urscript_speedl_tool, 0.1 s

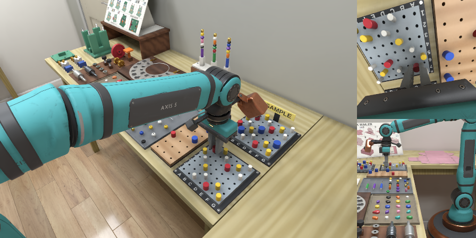R 85 537 491, 0 100 0, -66 0 75, 15. Camera 565, -4 65 76, 100 6 0

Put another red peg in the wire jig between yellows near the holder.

speedl(in_tool([-0.009, 0.000, 0.021, 0.00, 0.00, 0.00]), a=5)
rq_move(254)
